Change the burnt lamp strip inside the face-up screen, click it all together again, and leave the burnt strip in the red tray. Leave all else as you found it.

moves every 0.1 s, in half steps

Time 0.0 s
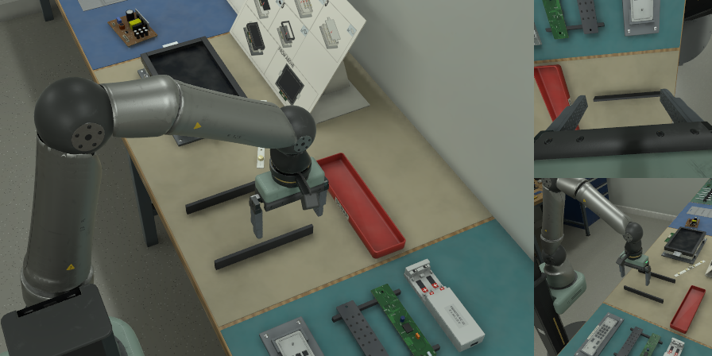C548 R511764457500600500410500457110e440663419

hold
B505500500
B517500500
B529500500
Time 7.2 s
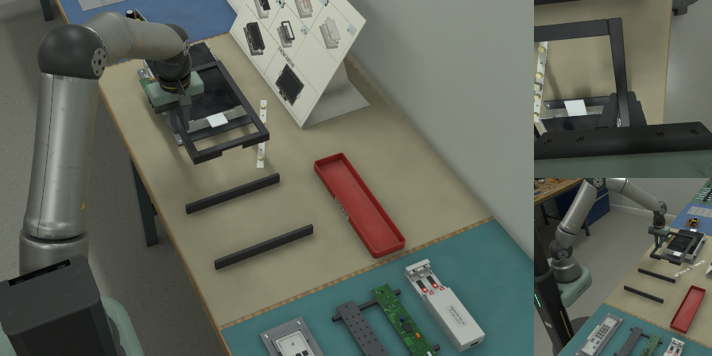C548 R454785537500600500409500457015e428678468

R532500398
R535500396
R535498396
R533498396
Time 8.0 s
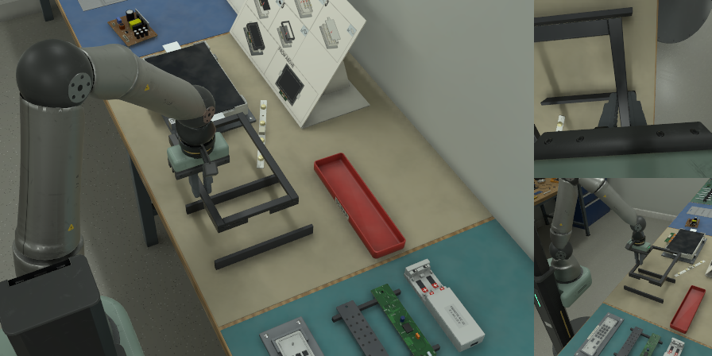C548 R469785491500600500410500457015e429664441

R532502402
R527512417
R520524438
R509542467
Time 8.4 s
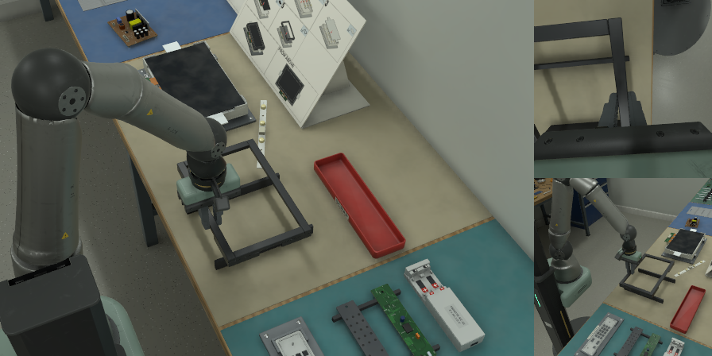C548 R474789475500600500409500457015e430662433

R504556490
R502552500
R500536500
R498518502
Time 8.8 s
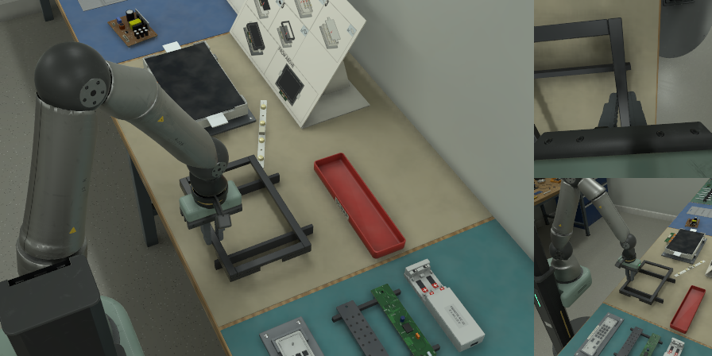C548 R474799474500600500409500457015e435666441

R500506502
hold
hold
R500502500500500500514
hold
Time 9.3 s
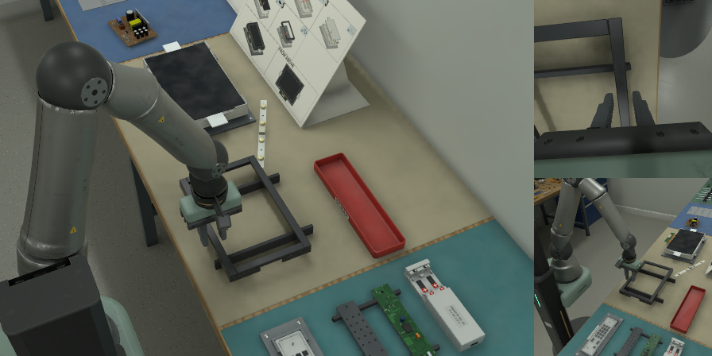C548 R474799475500600500409500457029e435666441

hold
hold
R500488500
R500468500
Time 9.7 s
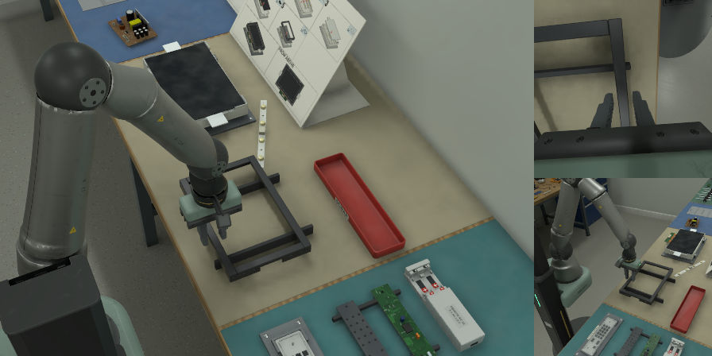C548 R474797475500600500409500458029e435665441

R496458510
R490462525
R482472550
R470484576
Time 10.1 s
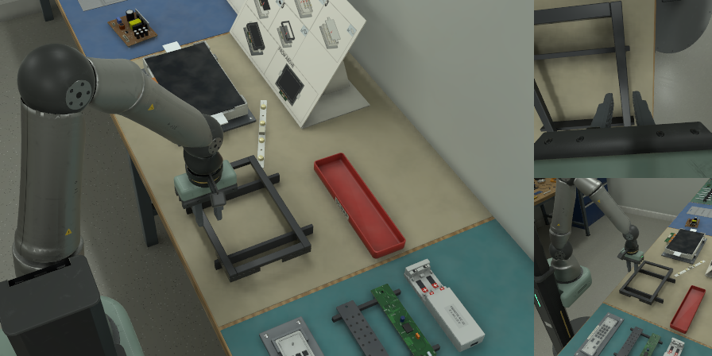C548 R471790483500600500409500458029e431664437

R463494593
R462498599
R462498599
R460500599
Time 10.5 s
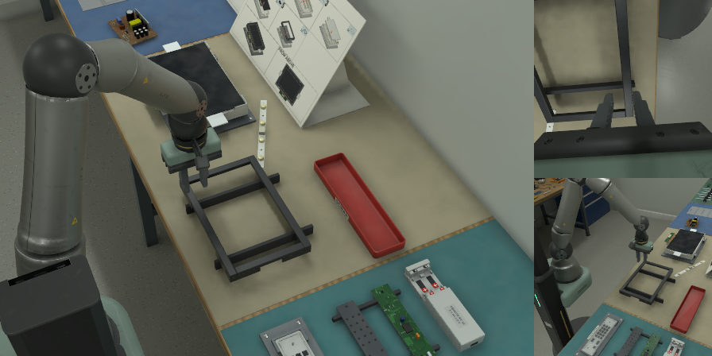C548 R463789504500600499409500458029e429667447

R460500601
R460500601
R462498601
R462498599
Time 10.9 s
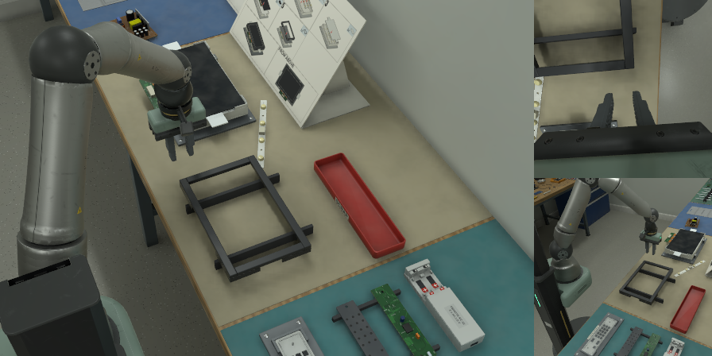C548 R454789527500600499409500458029e427673460

R460498599
R460500599
R462500601
R462500599
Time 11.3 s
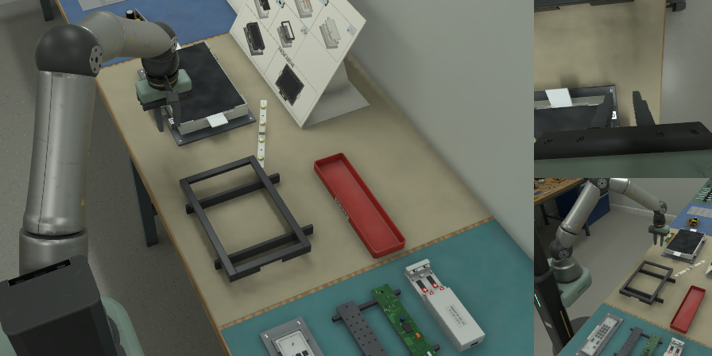C548 R445789549500600499409500458029e425682473

R462498599
R460498601
R462500599
R462500597
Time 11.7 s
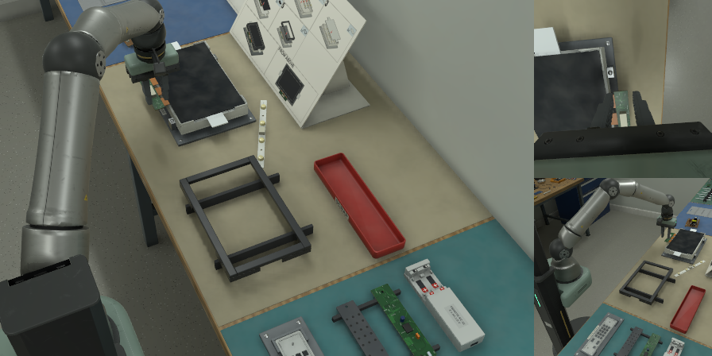C548 R437788571500600499409499458029e422695487

R466498584
R474498561
R486498536
R496500515
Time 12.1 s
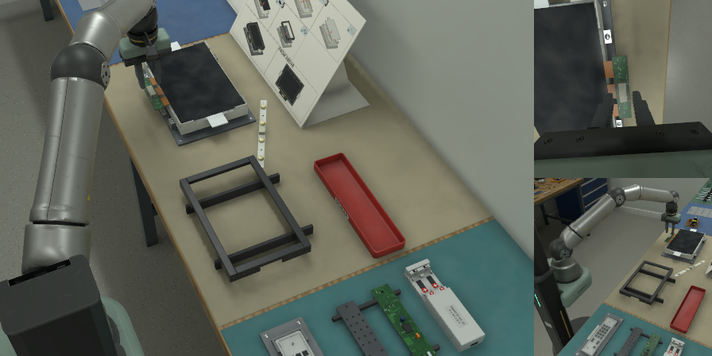C548 R432788582500600499409500458029e420708495

hold
hold
hold
hold
R502516502
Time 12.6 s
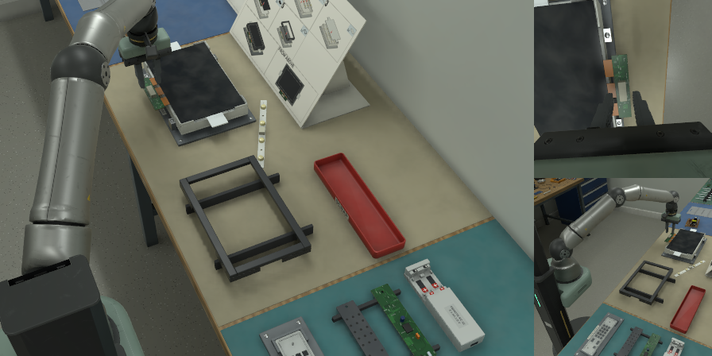C548 R432788582500600500409500458029e420709495

R502534502
R500538500
R500528498
R500516500
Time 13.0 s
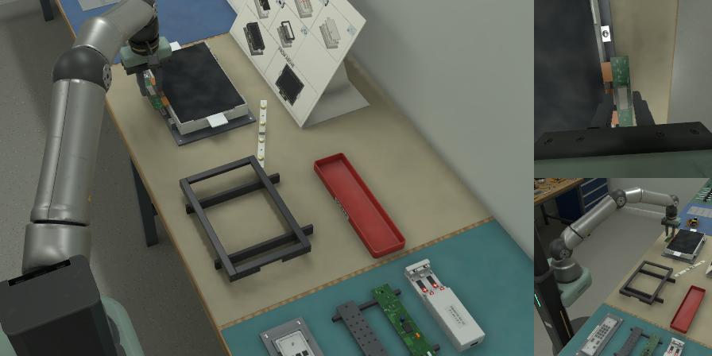C548 R432795583500600500409500458029e420711497

hold
hold
R500500500500500500472
hold
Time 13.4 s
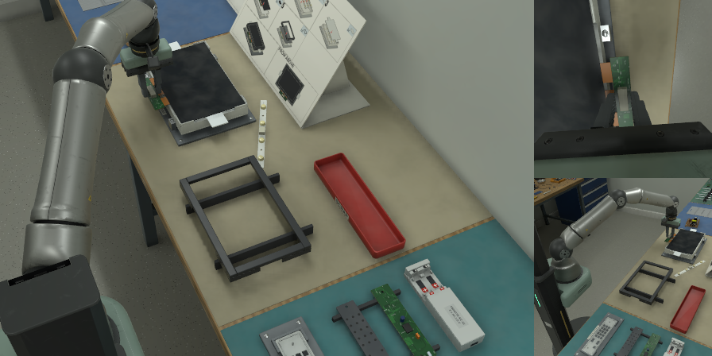C548 R432796583500600500409500458012e420711497

hold
hold
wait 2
R500482498
R503464492
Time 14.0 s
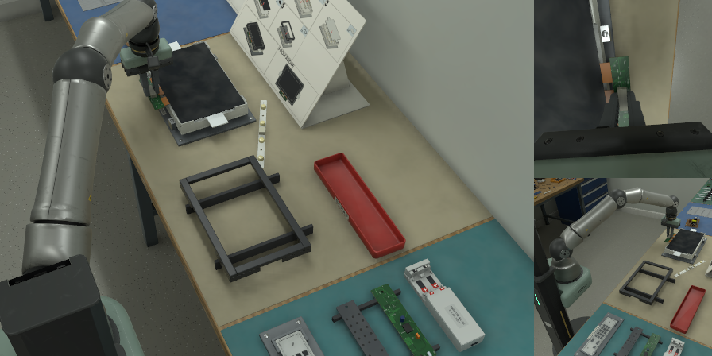C548 R432795582499600499409499458012e421711497

R511462467
R520474440
R527484417
R531494406500500498500
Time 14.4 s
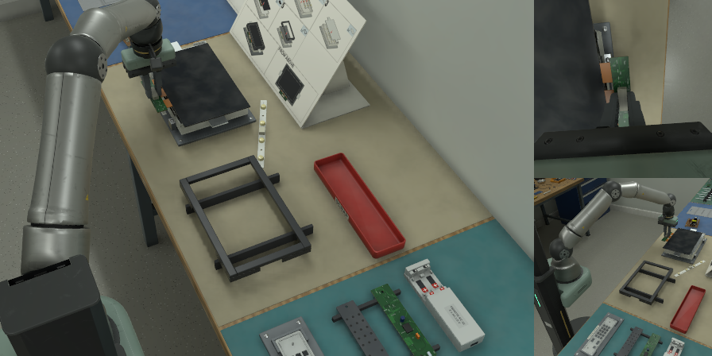C548 R436789571499600500409499458012e422697488

R532498400
R532498400500500498500
R532498400
R530498399
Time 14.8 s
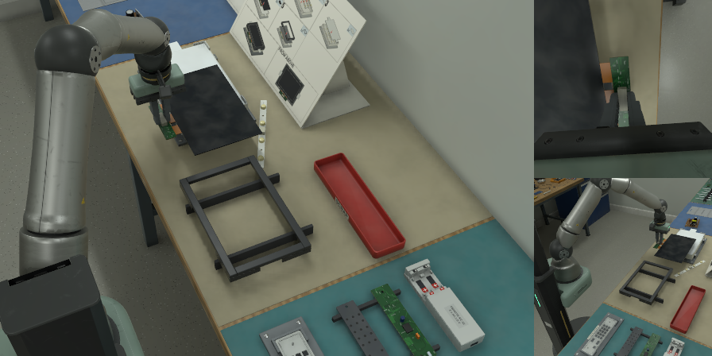C548 R443789548500600500410500457012e424682474

R532498398
R532498398
R532498400
R532498400
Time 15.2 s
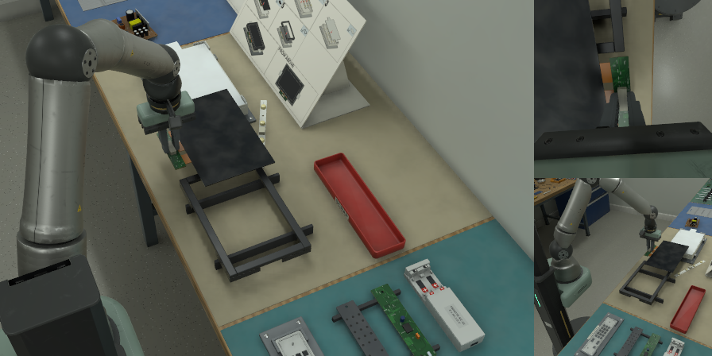C548 R450789526500600500410500457012e426673460

R534498400
R534498400
R532500400
R530500399
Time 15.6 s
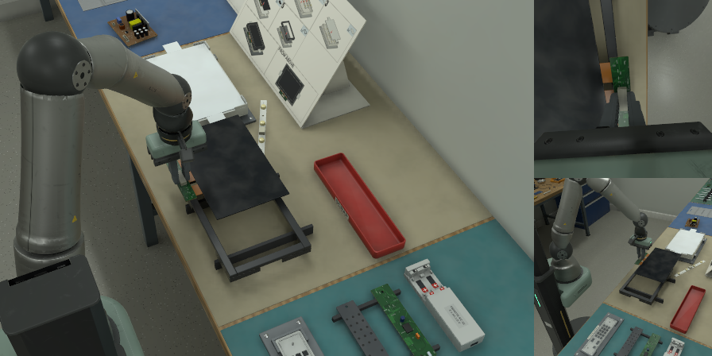C548 R457789504500600500410500457012e427666447

R532500402
R531502406
R524512425
R518522448
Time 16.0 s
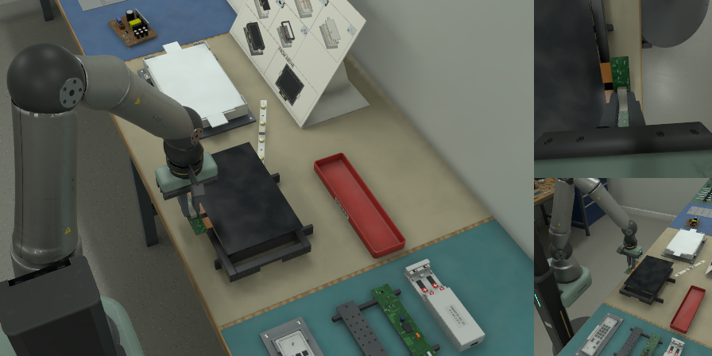C548 R463790484500600500410500457012e428663436

R510530473
R502530490
R500518500
hold
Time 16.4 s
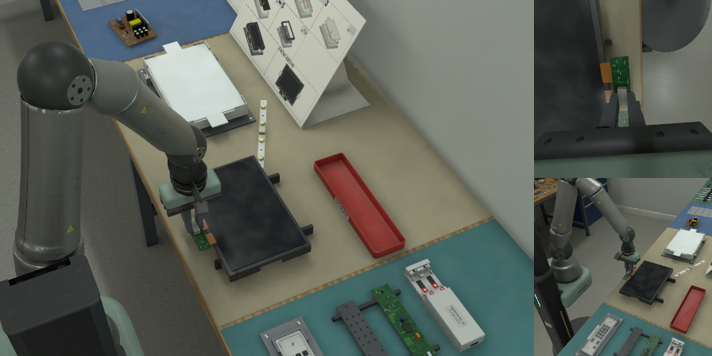C548 R464796480500600500410500457012e430664439

hold
R500500500500500500516
hold
hold
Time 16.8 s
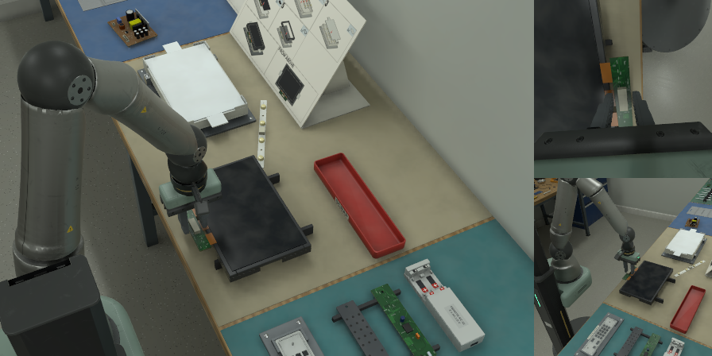C548 R464796480500600500410500457028e430664439

hold
R500492502
R501476506
R502468525500500500526
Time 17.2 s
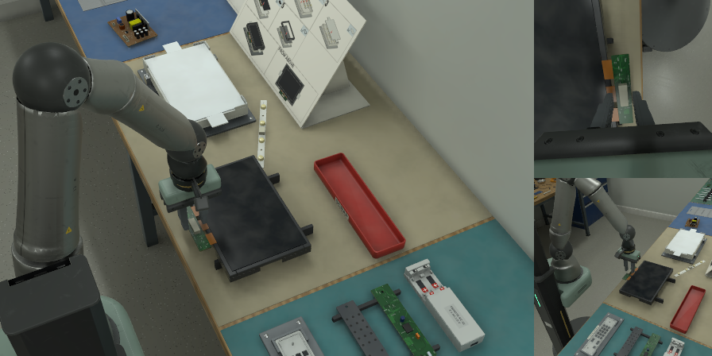C548 R465792481500600500410500457031e429663438

R506476554
R508488578
R510496591
R511498597
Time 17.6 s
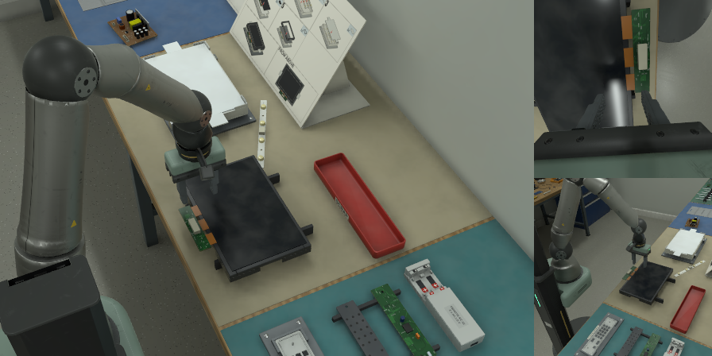C548 R466790499500600499410500457054e430666445

R510500601
R510500601
R509500599
R511500599
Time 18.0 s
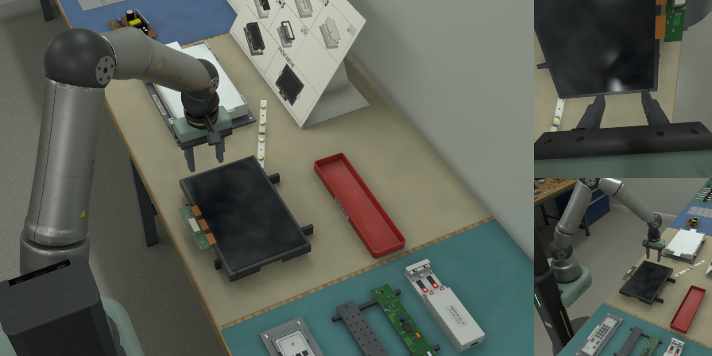C548 R469790521500600499410499457054e433673459

R511502599
R511502599
R511500599
R511500597
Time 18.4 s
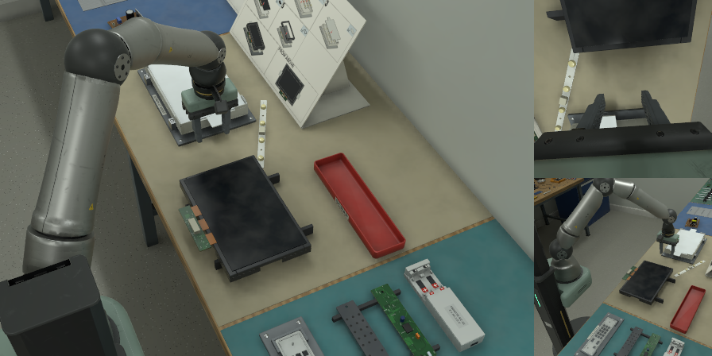C548 R471790543500600499410499457054e436683473

R509500595
R507500582
R505500559
R505500535
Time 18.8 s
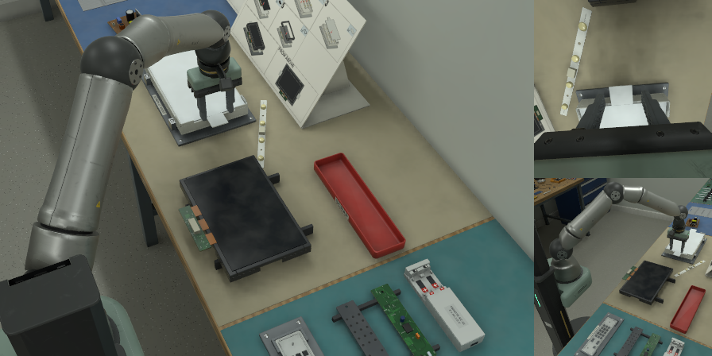C548 R473790559500600499410499457054e438695483

R502500514
hold
hold
hold
R500520500
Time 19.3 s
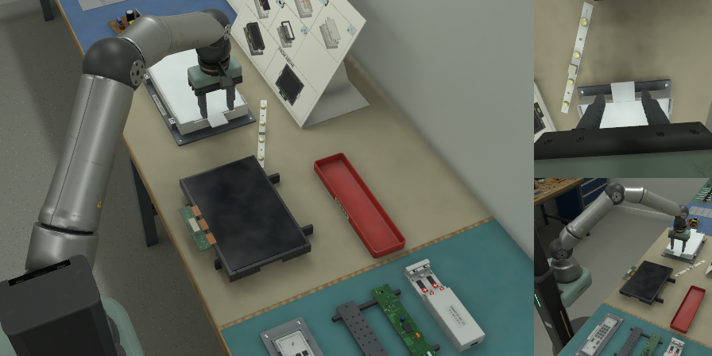C548 R473790560500600500410500457054e438696484

R500540498
R500544498
R500534500
R500518500
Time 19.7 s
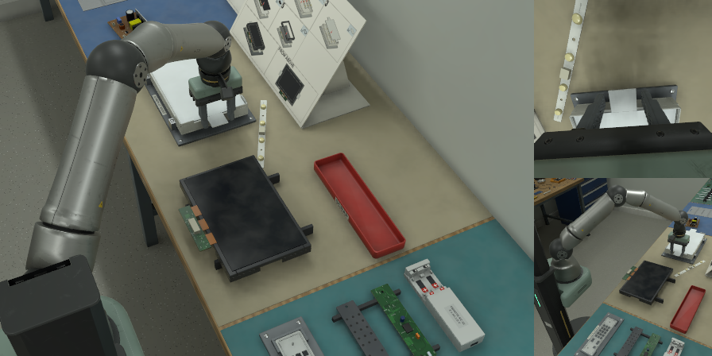C548 R473798559500600500410500457054e439699486

R500506500
hold
R500500500500500500496
hold
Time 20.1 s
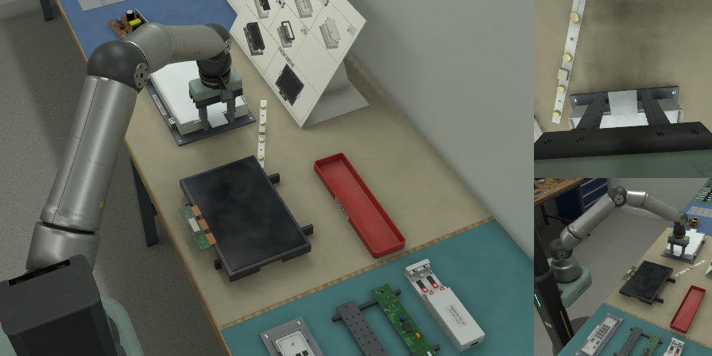C548 R473799560500600500410500457050e439699486

R500500500500500500496
hold
R500500500500500500496
hold
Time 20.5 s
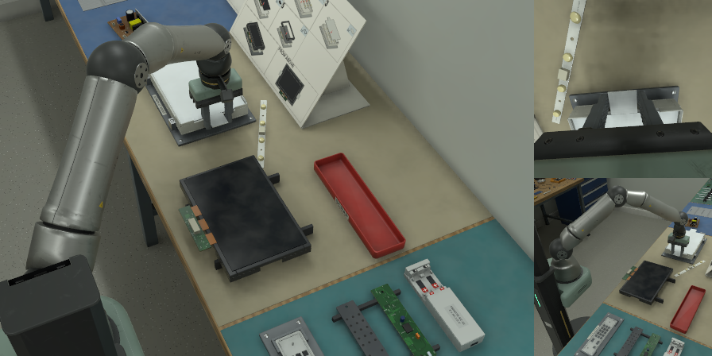C548 R473799560500600500410500457042e439699486

R500500500500500500496
hold
R500500500500500500496
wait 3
R500480500
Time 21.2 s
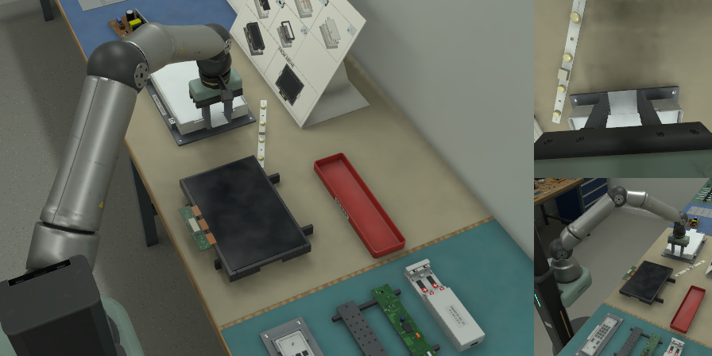C548 R473799560500600500410500457040e439699486

R500462498
R504456486
R511462469
R519476442502500500500e498456461
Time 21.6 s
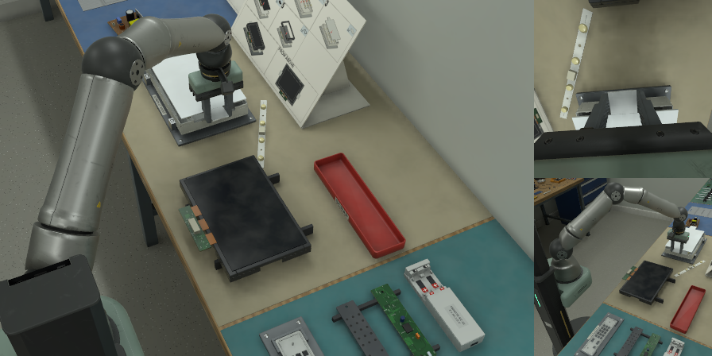C548 R474791556500600499410500457040e438694482

R527488419e499450453
R531496406
R532498402
R530500403
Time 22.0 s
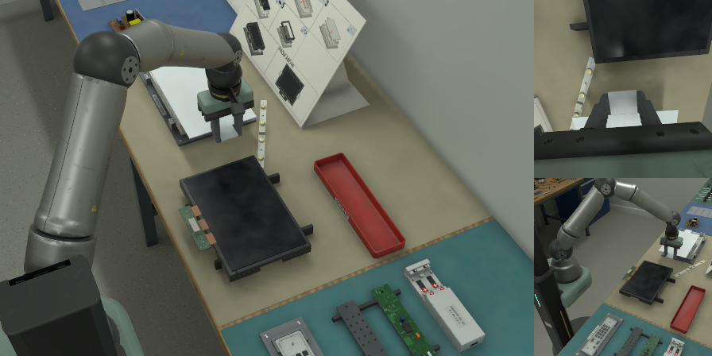C548 R480790536500600500410500457040e439683471

R532498404
R534498402
R532500402
R530500401
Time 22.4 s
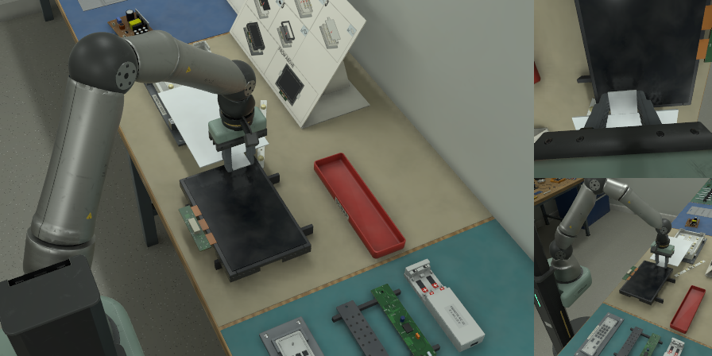C548 R487790515500600500410500457040e441676460

R532498402
R532498402
R532500402
R532500402
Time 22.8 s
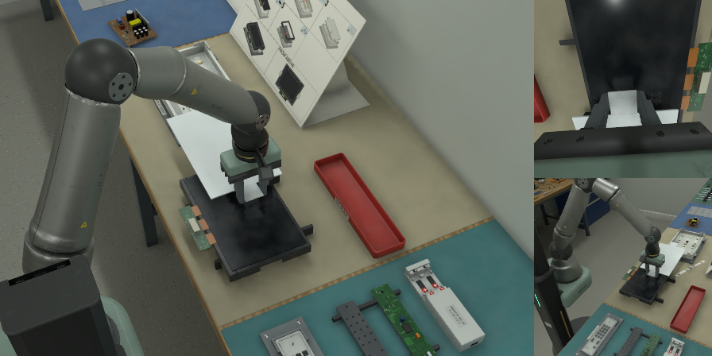C548 R494790493500600500410500457040e442671449

R532498402
R532498404
R532500404
R531502406
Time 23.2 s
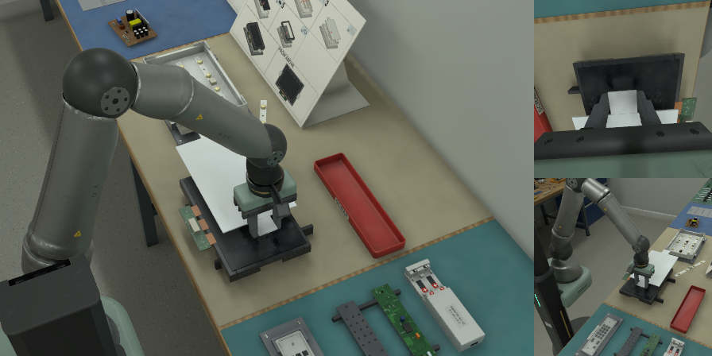C548 R501790471500600500410500457040e444668440

R528506411
R521518434
R512528461
R505532483
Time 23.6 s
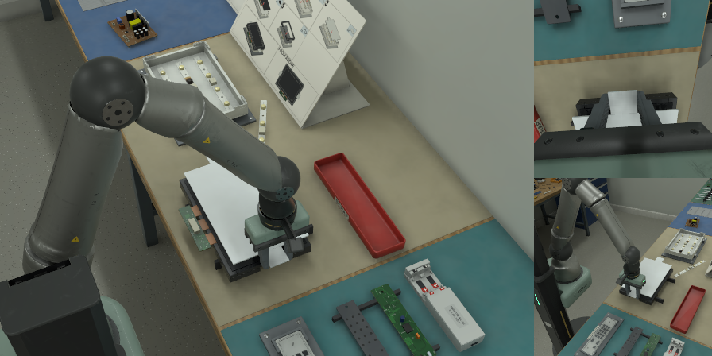C548 R506793456500600500410500457040e448668436

R501530494
R500518502
hold
R500500500
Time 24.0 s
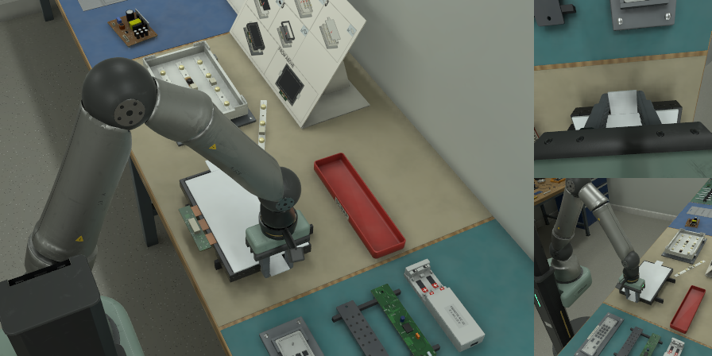C548 R506798456500600500410500457040e451670437

hold
R500500500500500500515
hold
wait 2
R500498500
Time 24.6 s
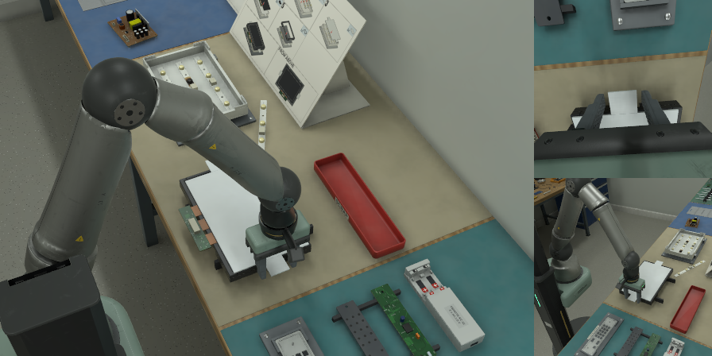C548 R506798456500600500410500457055e451670437

R499482504
R496466512502500500496
R486468538504500501500
R475480565504500503496
